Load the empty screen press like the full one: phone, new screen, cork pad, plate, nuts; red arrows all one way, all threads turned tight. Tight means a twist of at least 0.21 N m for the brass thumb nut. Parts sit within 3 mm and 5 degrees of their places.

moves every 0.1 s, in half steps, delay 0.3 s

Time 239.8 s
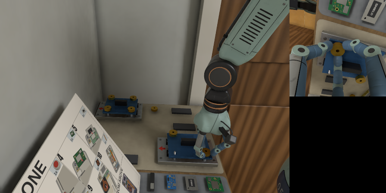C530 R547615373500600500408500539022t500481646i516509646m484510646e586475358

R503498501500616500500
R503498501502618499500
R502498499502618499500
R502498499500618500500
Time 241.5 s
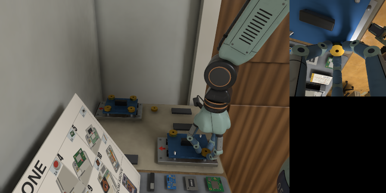C530 R547615373500600500598500479022t500480646i515509646m482509646e586475358

hold
R499496498500494500500t500508497i491495495m510494495
R499496498500486500500t500503499i497498499m503498499
R500494500500466500500t500499500i501500500m499501500
R500494500500442500500t500497500i502501500m497502500
R500494500500418500500t500496500i503501500m497502500
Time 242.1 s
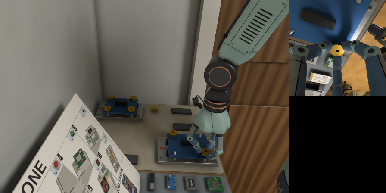C530 R547614373500600500598500482023t500480646i516509646m482509646e586475358

R500496500498398501500
R500498500498388501500t500499500i503502500
R500498500498386501500m499501500
R500500500498388501500i502501500m500501500
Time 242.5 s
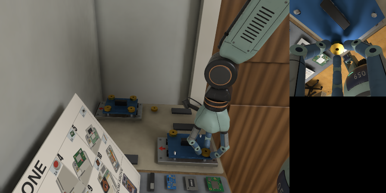C530 R547613373500600500595500532029t500476646i518511647m479510647e587475357

R500500500498388501500t500499500m500501500
R500500500500386500500m500501500
R500500500501386502500
R500500500498388501500
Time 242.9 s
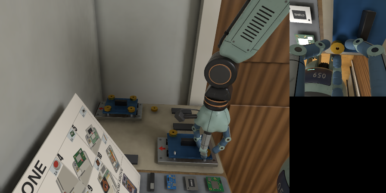C530 R547613373500600499537501593033t500476646i521512647m478511647e588475358

R500500500498388501500
R500500500498386501500
R500500500500386500500
R500500500500388500500
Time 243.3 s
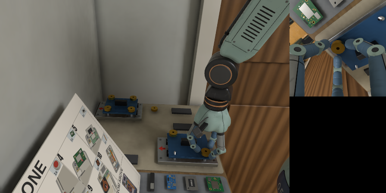C530 R547613373500600500453500588034t500475646i521512647m478512647e588475357

R500500500498388501500
R500500500498386501500
R500500500500386500500
R500500500500386500500
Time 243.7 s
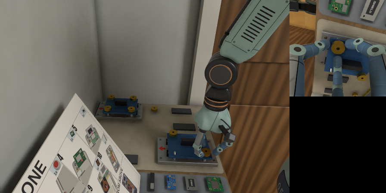C530 R547613373500600500402500522034t500475646i521512647m478512647e588475357

R500500500498386501500
R500500500498386501500
R500500500500386500500
R500500500500386500500
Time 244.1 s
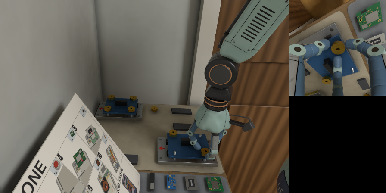C530 R547613373500600500420500440034t500475646i521512647m478512647e588475357

R500500500498388501500
R500502500498386501500
R500504500501386502500
R500504500501388502500
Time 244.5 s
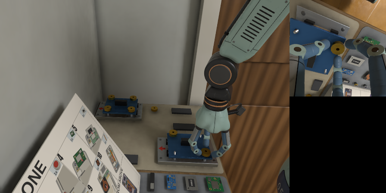C530 R547613373500600500494500400034t500475646i521512647m478512647e588475357

R500504500498392501500
R500502500498436501500
R500502500500478500500
R502500499
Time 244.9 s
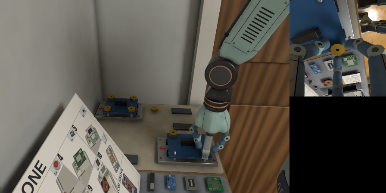C530 R547614373500600500571500430034t500475646i521512647m478512647e587475358

hold
R500500500500500500500
hold
Rt500505500i495497500m505497500
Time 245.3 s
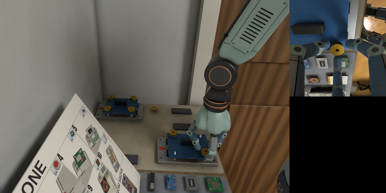C530 R547614373500600500584500445034t500475646i521512647m478512647e587475358

R500500500500502500500
R500500500500506500500t500505500i495497500m505497500
R500500500500510500500t500505500i495497499
R500500500500520500500t500502499i496498498m504498498
R500500500502534499500t500506497i491495495m510494495
R500500500502554499500t500507496i489495494m511493494
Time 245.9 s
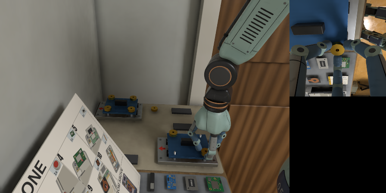C530 R547614373500600500583500444025t500479647i517510647m482510647e587475358

R498500501500576500500
R498500501500596500500
R500500500502610499500t500507497i489496495m510492495
R500500500502616499500t500508497i487495494m511491494
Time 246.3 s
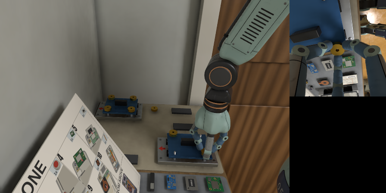C530 R547614373500600500565500424023t500480646i517508646m483510647e587475358

R500500500500616500500t500509496i486494493m512490493
R501500502500616500500m513490493
R499500503502616499500
R499500503502616499500i486494493
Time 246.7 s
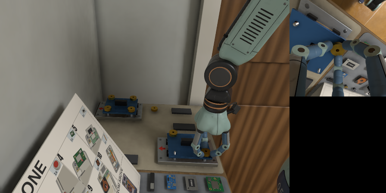C530 R547614373500600500491500400022t500481646i517509646m484510647e586475358

R501500502500616500500i485494493
R501500502500618500500
R501500502502614499500
R501500502502616499500
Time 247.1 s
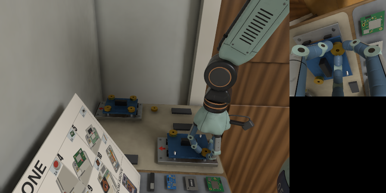C530 R547614373500600500418500443022t500481646i517509646m484510646e586475358

R501500502500618500500
R501500502500618500500
R501500502502616499500
R500500500502614499500
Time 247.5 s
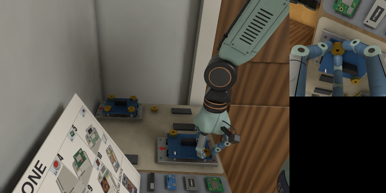C530 R547614373500600500404500528022t500481646i517509646m484510646e586475358

R502500499500616500500t500510496i485495493m511490493
R503500501500616500500
R502502499502616499500
R502502499502616499500
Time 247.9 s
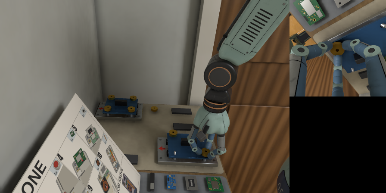C530 R547614373500600500461500592022t500480646i516508646m484510646e586475358

R500500500500614500500
R500500500500616500500
R500502500502618499500
R500502500502616499500
